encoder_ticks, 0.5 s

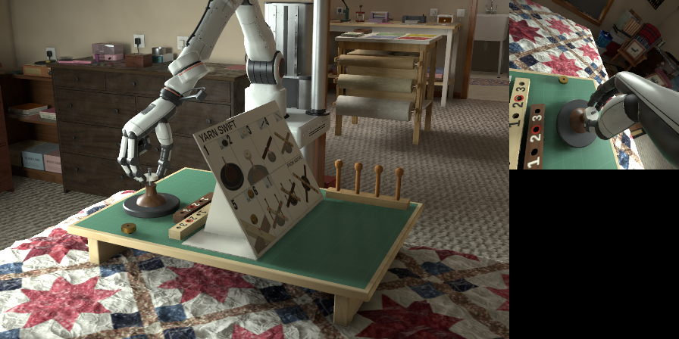R joints -5 34 90 -52 38 63, 777 0 870, 1 4 -100, 81 -58 -1, 31, tips 22 40 177, 34 92 177, 9 93 178, -14 61 80, -32 60 72. Torso joints 470. Base. Camera 1986 886 1348, -86 -41 -30, -43 90 0
1994,2438,3071,1461,2477,2763,31,22,40,177,34,92,177,9,93,178,-14,61,80,-32,60,72,470,0,0,2048

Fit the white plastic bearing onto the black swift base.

1994,2449,3076,1447,2464,2788,16,22,47,175,33,88,177,9,89,177,-15,60,80,-31,59,72,470,0,0,2048
